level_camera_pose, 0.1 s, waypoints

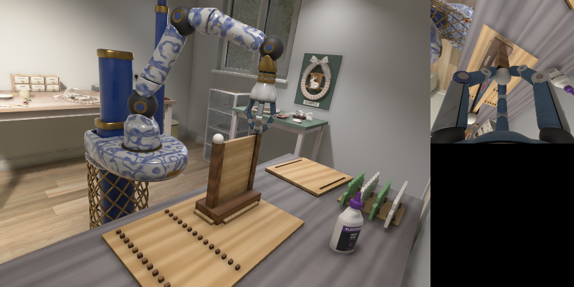R 168 194 813, 0 100 0, 72 0 -69, 27, tips 0 -21 146, 19 11 146, -20 11 146. Base. Camera 1277, 3 31 95, 99 -11 0
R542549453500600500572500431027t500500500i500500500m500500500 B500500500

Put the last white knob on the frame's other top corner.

R542549453500600499572500430033t500497500i502502500m497502500
